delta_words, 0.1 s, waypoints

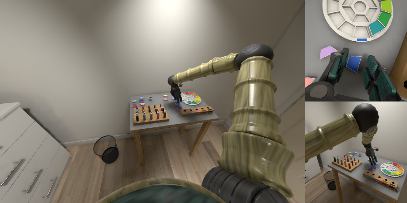R 249 600 792, 35 93 12, 35 -1 -94, 44. Camera 666, 0 62 78, 100 0 0

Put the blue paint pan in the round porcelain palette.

R right 1 down 1 away 1 cw 1
